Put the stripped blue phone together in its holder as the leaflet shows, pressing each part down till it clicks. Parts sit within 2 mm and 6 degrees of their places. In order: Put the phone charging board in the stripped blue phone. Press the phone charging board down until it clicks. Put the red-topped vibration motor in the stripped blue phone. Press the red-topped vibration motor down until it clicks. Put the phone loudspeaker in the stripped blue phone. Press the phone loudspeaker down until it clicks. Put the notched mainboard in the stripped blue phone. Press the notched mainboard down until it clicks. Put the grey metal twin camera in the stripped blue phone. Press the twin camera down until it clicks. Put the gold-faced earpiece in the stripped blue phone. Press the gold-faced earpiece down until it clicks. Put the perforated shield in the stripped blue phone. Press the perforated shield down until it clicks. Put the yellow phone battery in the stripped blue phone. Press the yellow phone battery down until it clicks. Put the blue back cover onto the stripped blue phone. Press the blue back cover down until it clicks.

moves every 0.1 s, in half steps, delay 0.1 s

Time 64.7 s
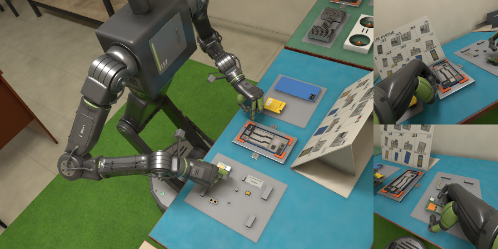C550 R479742400532580551584500446033t515514609i516580610m506543574r490540566l479539560e367709397 L516737446504587451430537561000t521456580i517452625m506456574r490460566l478461559e483730556

R500504500500500500500
hold
hold
hold
hold
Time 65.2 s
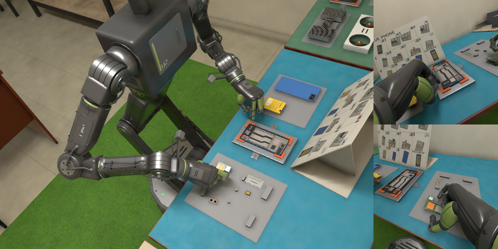C550 R479743400533580550584500446033t515514609i516580610m506543574r490540566l479539560e367709398 L516737446504587451430537561000t521456580i517452625m506456574r490460566l478461559e483730556

R502502503 L502504503
R505502504 L505504504
hold
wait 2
Rt501505498i501495498 L494506492
L488508484
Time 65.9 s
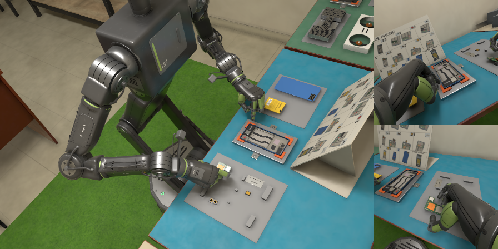C550 R480743400533580550584500446033t515514609i516580610m506543574r490540566l479539560e368710398 L517737447504587451430537561000t521456580i517452625m506456574r490460566l478461559e483730556

L481510474
Rt500503499i500495499 L478512469
Rt500503499r500500499 L481516474498500501500
Rt501513496i502488495m500500498r500500498l500500498 L488518484e493504487
Rt501503499i501496499m499500500r500500499l500500499 L494520495e499502498
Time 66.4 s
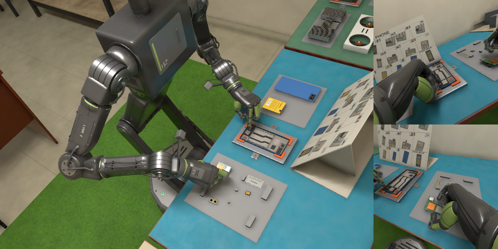C550 R479743400533580550584500446023t516520607i517572608m506543574r490540566l479539560e368710398 L512739440504587451430537561000t521456580i517452625m506456574r490460566l478461559e478733550

Rt501511497i502489496m500500498r500501498l500500498 L497520500
Rt500495502i499506503m500500502r500500501l500500501 L500522503
L498530504i500501500
Rm500500502 L500534503503500500500
L498536501
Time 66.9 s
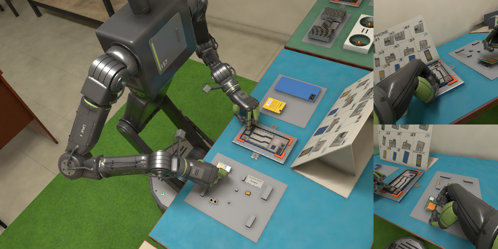C550 R479742400533580550584500446016t517525606i517569607m506543574r491540565l479539559e368710398 L511742439505586449430539560000t521456580i517450625m506456574r490460566l478461559e477733550

L500536500
Li501504499
L502528499
L502518499i501505499
L504504499
